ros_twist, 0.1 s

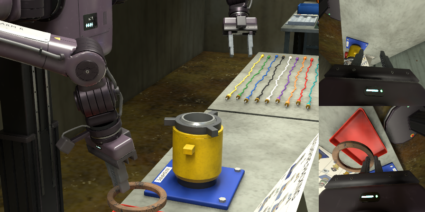R 347 -304 135, 12 23 -97, -88 48 1, 13. L 436 430 286, 20 -53 -82, 93 36 0, 50. Camera 746 -1101 583, -35 89 -30, 93 36 0

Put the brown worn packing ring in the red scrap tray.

right_twist: {linear: {x: -0.004, y: 0.003, z: -0.190}, angular: {x: 0.00, y: 0.00, z: 0.00}}
right_gripper: {position: 0.000}
left_twist: {linear: {x: 0.000, y: 0.000, z: 0.000}, angular: {x: 0.00, y: 0.00, z: 0.00}}
left_gripper: {position: 0.050}
